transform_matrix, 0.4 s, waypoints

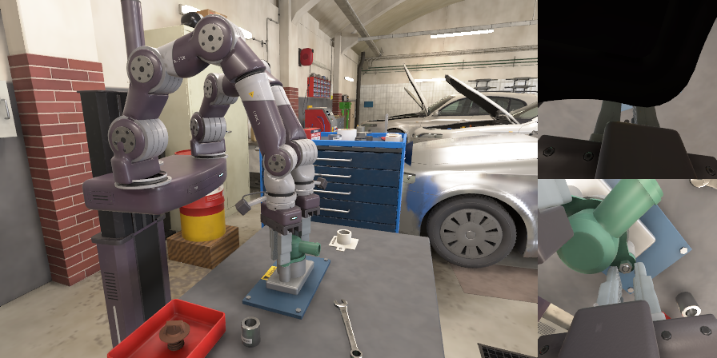R 401 -188 95, -1 0 -100, 73 -68 -1, 18. L 430 -80 95, 0 0 -100, -74 67 0, 18. Base. Camera 545 -829 433, -25 94 -23, 97 25 -2
right matrix: 0.683 0.731 -0.010 0.401 0.731 -0.683 0.001 -0.188 -0.006 -0.008 -1.000 0.095; gripper: 0.018
left matrix: -0.674 -0.739 0.001 0.430 -0.739 0.674 -0.004 -0.080 0.003 -0.004 -1.000 0.095; gripper: 0.018
base: 0.000 0.000 0.000

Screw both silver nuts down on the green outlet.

right matrix: -0.191 0.982 -0.004 0.410 0.982 0.191 -0.004 -0.190 -0.003 -0.005 -1.000 0.095
left matrix: 0.205 -0.979 -0.001 0.421 -0.979 -0.205 0.000 -0.079 0.000 0.001 -1.000 0.095
